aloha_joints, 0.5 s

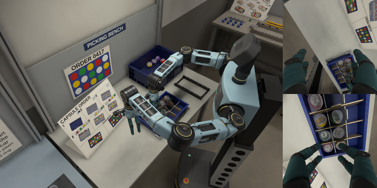R joints 87 13 -92 80 -92 83 105, 493 17 136, 2 7 -100, -80 60 2, 41, tips 19 -29 131, 19 28 131, -19 29 131, -19 -29 131. L joints 107 43 -101 78 -78 93 -16, 551 255 249, 0 0 -100, 64 -77 0, 112, tips 18 66 131, 19 -66 131, -19 -66 131, -19 66 131. Torso joints 761. Base. Camera 311 874 1160, 19 -66 -72, -96 -28 0
[1.868, 0.751, -1.760, 1.368, -1.364, 1.629, -0.277, 1.00, 0.018, 0.066, 0.131, 0.019, -0.066, 0.131, -0.019, -0.066, 0.131, -0.019, 0.066, 0.131, 1.522, 0.223, -1.604, 1.404, -1.609, 1.448, 1.832, 0.36, 0.019, -0.029, 0.131, 0.019, 0.028, 0.131, -0.019, 0.029, 0.131, -0.019, -0.029, 0.131, 0.761, 0.000, 0.000, 0.000]

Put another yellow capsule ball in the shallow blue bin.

[1.869, 0.753, -1.760, 1.369, -1.364, 1.629, -0.278, 1.00, 0.019, 0.066, 0.131, 0.019, -0.066, 0.131, -0.019, -0.065, 0.131, -0.019, 0.066, 0.131, 1.555, 0.608, -1.517, 1.560, -1.563, 1.432, 2.012, 0.37, 0.019, -0.029, 0.131, 0.019, 0.029, 0.131, -0.019, 0.029, 0.131, -0.019, -0.029, 0.131, 0.761, 0.000, 0.000, 0.000]
